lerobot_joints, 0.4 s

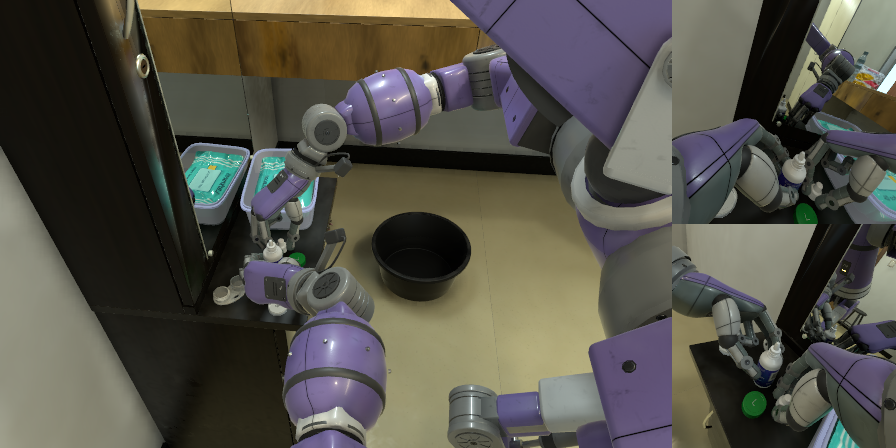R joints 54 68 -31 101 85 -45 -14, 505 -303 16, -8 15 -99, 86 50 1, 10, tips 15 34 124, 24 55 125, 7 61 125, -10 43 56. L joints 85 4 -89 89 -12 -53 138, 507 -247 33, 15 -81 -57, -98 -18 0, 24, tips 15 -27 125, 24 -67 126, 6 -65 126, -10 -43 56. Torso joints 202. Camera 314 318 661, 11 -73 -68, -99 -13 -2
{"right_j1.pos": 54.4, "right_j2.pos": 68.3, "right_j3.pos": -31.3, "right_j4.pos": 100.8, "right_j5.pos": 84.8, "right_j6.pos": -44.7, "right_j7.pos": -14.4, "right_grip.pos": 10, "right_thumb_x.pos": 14.9, "right_thumb_y.pos": 33.8, "right_thumb_z.pos": 124.1, "right_index_x.pos": 23.5, "right_index_y.pos": 55.3, "right_index_z.pos": 124.6, "right_middle_x.pos": 6.7, "right_middle_y.pos": 61.3, "right_middle_z.pos": 125.4, "right_ring_x.pos": -10.2, "right_ring_y.pos": 43.0, "right_ring_z.pos": 56.0, "left_j1.pos": 85.0, "left_j2.pos": 3.7, "left_j3.pos": -89.2, "left_j4.pos": 88.9, "left_j5.pos": -12.0, "left_j6.pos": -52.9, "left_j7.pos": 138.5, "left_grip.pos": 25, "left_thumb_x.pos": 14.6, "left_thumb_y.pos": -26.7, "left_thumb_z.pos": 124.6, "left_index_x.pos": 24.1, "left_index_y.pos": -67.2, "left_index_z.pos": 125.7, "left_middle_x.pos": 5.6, "left_middle_y.pos": -65.1, "left_middle_z.pos": 125.5, "left_ring_x.pos": -10.0, "left_ring_y.pos": -43.1, "left_ring_z.pos": 55.9, "t1.pos": 202.2}

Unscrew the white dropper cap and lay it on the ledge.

{"right_j1.pos": 54.4, "right_j2.pos": 68.4, "right_j3.pos": -31.6, "right_j4.pos": 101.2, "right_j5.pos": 83.3, "right_j6.pos": -44.6, "right_j7.pos": -12.3, "right_grip.pos": 14, "right_thumb_x.pos": 15.1, "right_thumb_y.pos": 31.4, "right_thumb_z.pos": 124.3, "right_index_x.pos": 23.7, "right_index_y.pos": 57.7, "right_index_z.pos": 124.8, "right_middle_x.pos": 6.7, "right_middle_y.pos": 63.7, "right_middle_z.pos": 125.1, "right_ring_x.pos": -10.2, "right_ring_y.pos": 43.1, "right_ring_z.pos": 56.0, "left_j1.pos": 85.0, "left_j2.pos": 3.7, "left_j3.pos": -89.2, "left_j4.pos": 88.8, "left_j5.pos": -12.0, "left_j6.pos": -52.8, "left_j7.pos": 138.5, "left_grip.pos": 10, "left_thumb_x.pos": 16.0, "left_thumb_y.pos": -41.0, "left_thumb_z.pos": 121.3, "left_index_x.pos": 22.9, "left_index_y.pos": -59.2, "left_index_z.pos": 123.7, "left_middle_x.pos": 5.5, "left_middle_y.pos": -58.4, "left_middle_z.pos": 123.1, "left_ring_x.pos": -10.0, "left_ring_y.pos": -43.2, "left_ring_z.pos": 56.0, "t1.pos": 202.2}
